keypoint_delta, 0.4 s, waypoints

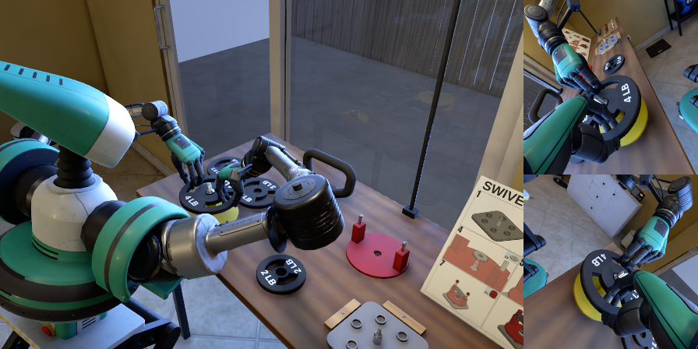R -99 700 900, -5 100 2, -80 -5 60, 13, tips 15 37 124, 24 65 125, 6 65 125, -10 43 56, -22 42 51. L -224 699 993, 4 100 -3, -81 5 59, 13, tips 15 -37 124, 24 -64 125, 7 -65 125, -10 -43 56, -22 -42 51. Base. Camera 803, -1 56 83, 100 3 0

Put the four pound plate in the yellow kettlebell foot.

R498541499491500509511501494t504528487i498486495m499487494r500499500l500500500 L499542500511499492491501507t503473487i498513496m499513494r500500499l500500500 B500500500
